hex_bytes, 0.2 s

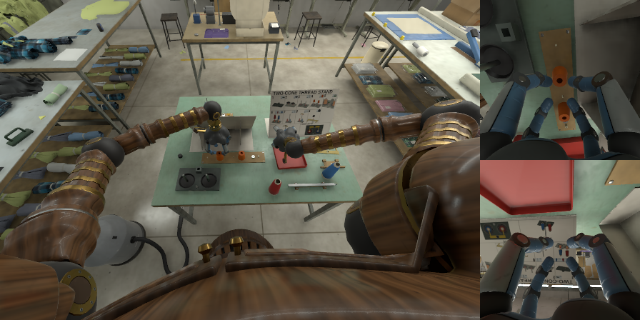R 245 731 616, 4 62 79, -69 -55 47, 45, tips 0 -32 179, 32 0 179, 0 32 179, -32 0 179. L -120 765 542, 0 100 -1, -64 1 77, 51, tips 0 35 178, 35 0 178, 0 -35 178, -35 0 178. Base. Head -11 58. Camera 869, 0 85 52, 100 0 0

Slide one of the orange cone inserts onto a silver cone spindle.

800800800800800800C5580080080080080080080080080080080080083982F93F7ED7F7801C3B8007D87F17D38007EB80082E7F28328007F1800800800800800
